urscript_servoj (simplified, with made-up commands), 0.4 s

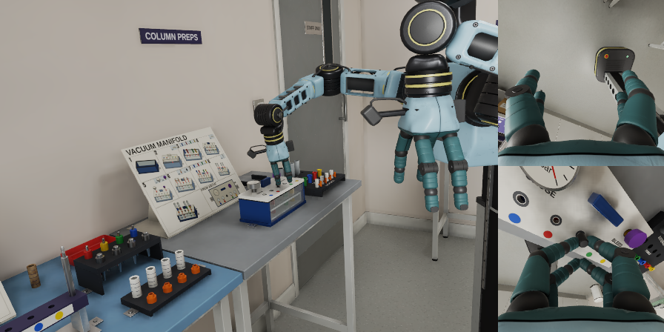R joints 104 36 -115 89 -79 87 -45, 487 -213 112, -14 -19 -97, 9 -98 18, 7, tips 18 -9 128, 19 14 132, -19 3 128, -19 -7 128. L joints 111 104 -82 127 -76 116 -65, 290 418 265, 0 0 -100, 0 -100 0, 112, tips 19 66 131, 19 -66 131, -19 -66 131, -19 66 131. Torso joints 731. Base. Camera 510 972 451, 7 -97 -23, -99 -5 -9
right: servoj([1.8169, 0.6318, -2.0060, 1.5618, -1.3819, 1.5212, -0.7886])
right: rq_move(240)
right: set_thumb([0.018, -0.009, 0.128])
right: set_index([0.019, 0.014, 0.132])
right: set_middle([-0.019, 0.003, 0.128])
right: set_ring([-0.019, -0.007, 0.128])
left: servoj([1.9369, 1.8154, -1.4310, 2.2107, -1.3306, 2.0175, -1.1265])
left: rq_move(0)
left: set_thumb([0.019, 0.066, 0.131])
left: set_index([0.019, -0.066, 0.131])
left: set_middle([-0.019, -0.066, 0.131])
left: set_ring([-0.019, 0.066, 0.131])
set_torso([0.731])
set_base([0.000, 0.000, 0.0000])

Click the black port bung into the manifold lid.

right: servoj([1.7986, 0.6265, -2.0118, 1.5510, -1.3882, 1.5076, -0.7932])
right: rq_move(255)
right: set_thumb([0.018, 0.010, 0.118])
right: set_index([0.019, -0.019, 0.113])
right: set_middle([-0.019, -0.019, 0.112])
right: set_ring([-0.019, 0.017, 0.114])
left: servoj([1.9355, 1.8090, -1.4323, 2.2061, -1.3314, 2.0167, -1.1248])
